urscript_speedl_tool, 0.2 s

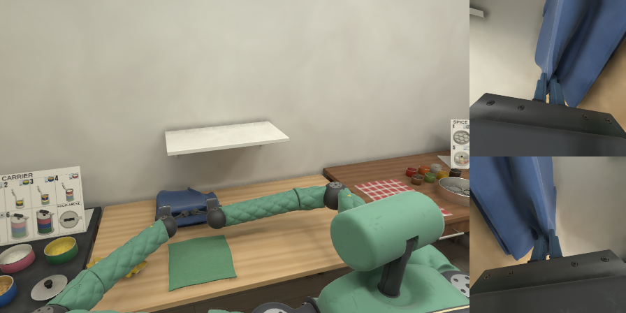R -139 769 1165, -24 31 92, -8 -95 30, 7. L -336 769 1114, -24 30 92, 8 95 -29, 7. Base. Camera 850, -1 41 91, 100 2 0

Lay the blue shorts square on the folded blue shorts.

speedl(in_tool([-0.001, -0.062, -0.027, 0.16, 0.00, -0.03]), a=5) # right
rq_move(241) # right
speedl(in_tool([0.003, 0.062, -0.031, -0.22, 0.01, -0.02]), a=5) # left
rq_move(245) # left
set_base([0.000, 0.000, 0.00])
